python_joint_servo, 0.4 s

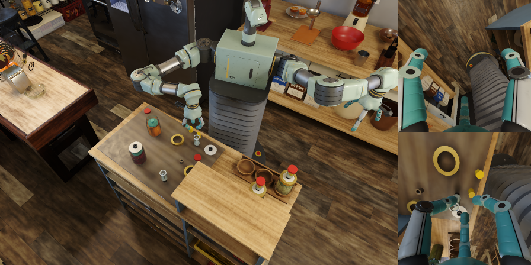R joints 82 44 -82 135 126 -118 -11, 351 -172 138, 0 -1 -100, -78 62 0, 34, tips 0 -25 146, 22 12 146, -21 13 146. L joints 115 20 77 114 -82 -101 60, 163 587 281, 0 0 -100, 96 -27 0, 142, tips 0 82 147, 71 -41 147, -71 -41 147. Torso joints 383. Base. Camera 1181 175 1221, -58 -22 -79, -34 94 -1
right.servo_j([1.424, 0.767, -1.438, 2.362, 2.208, -2.057, -0.194])
right.gripper.move(0.034)
right.move_thumb(0.000, -0.025, 0.146)
right.move_index(0.022, 0.012, 0.146)
right.move_middle(-0.021, 0.013, 0.146)
left.servo_j([2.014, 0.356, 1.342, 1.983, -1.426, -1.767, 1.052])
left.gripper.move(0.142)
left.move_thumb(0.000, 0.082, 0.147)
left.move_index(0.071, -0.041, 0.147)
left.move_middle(-0.071, -0.041, 0.147)
torso.move(0.383)
base.move(0.000, 0.000, 0.000)

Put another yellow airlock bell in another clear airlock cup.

right.servo_j([1.295, 0.699, -1.485, 2.401, 2.045, -2.048, -0.155])
right.gripper.move(0.035)
right.move_middle(-0.022, 0.013, 0.146)
